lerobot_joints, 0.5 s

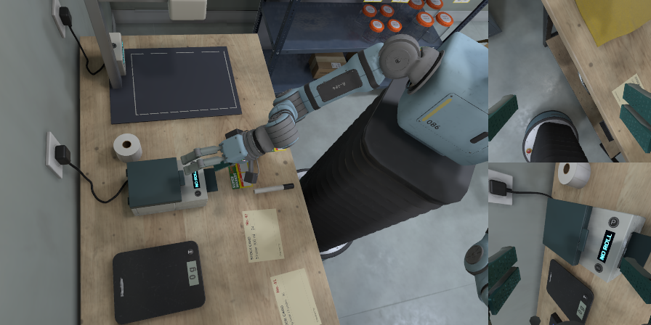R joints 26 32 110 -1 -100 119, 484 -460 1071, 52 -53 -67, -60 33 -73, 120. L joints 56 4 76 13 -114 -158, 565 206 1070, 30 -15 -94, 27 -93 24, 120. Torso joints 420. Camera 755 -302 1800, -43 -10 -90, -54 82 17
{"right_j1.pos": 26.3, "right_j2.pos": 32.1, "right_j3.pos": 110.3, "right_j4.pos": -0.5, "right_j5.pos": -100.3, "right_j6.pos": 119.2, "right_grip.pos": 100, "left_j1.pos": 56.2, "left_j2.pos": 4.4, "left_j3.pos": 75.6, "left_j4.pos": 13.3, "left_j5.pos": -113.7, "left_j6.pos": -158.1, "left_grip.pos": 100, "t1.pos": 419.6}

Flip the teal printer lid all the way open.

{"right_j1.pos": 27.4, "right_j2.pos": 32.7, "right_j3.pos": 108.8, "right_j4.pos": 3.0, "right_j5.pos": -102.5, "right_j6.pos": 130.5, "right_grip.pos": 100, "left_j1.pos": 56.2, "left_j2.pos": 4.4, "left_j3.pos": 75.6, "left_j4.pos": 13.3, "left_j5.pos": -113.8, "left_j6.pos": -158.1, "left_grip.pos": 100, "t1.pos": 419.6}
